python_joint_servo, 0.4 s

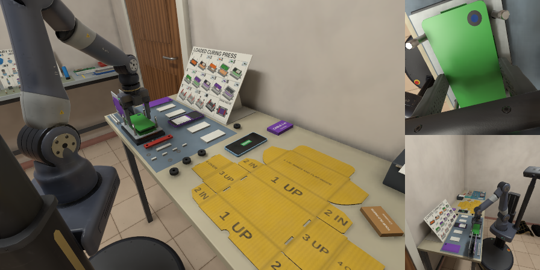R joints 31 20 108 0 53 -61, 356 -174 62, 0 0 -100, 51 -86 0, 73. Torso joints 456. Base. Camera -473 -384 445, 86 -5 -51, -10 -99 -7
arm.servo_j([0.534, 0.345, 1.880, 0.003, 0.919, -1.072])
arm.gripper.move(0.073)
torso.move(0.456)
base.move(0.000, 0.000, 0.000)

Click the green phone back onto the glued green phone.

arm.servo_j([0.531, 0.368, 1.893, 0.003, 0.884, -1.070])
arm.gripper.move(0.071)
